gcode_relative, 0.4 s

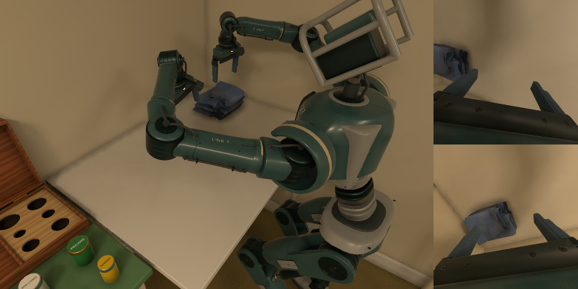R 547 -85 1029, 11 -6 -99, 0 100 -6, 110. L 510 170 983, 10 -31 -95, -5 95 -32, 110. Base. Camera -158 724 1465, 54 -59 -60, -73 -68 1

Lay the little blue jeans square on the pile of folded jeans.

T1 G91 G1 X-20.6 Y25.9 Z4.7 A0.1 B0.8 C-0.6 S109.6
T2 G91 G1 X-24.2 Y29.0 Z9.3 A3.0 B1.4 C-0.5 S110.0
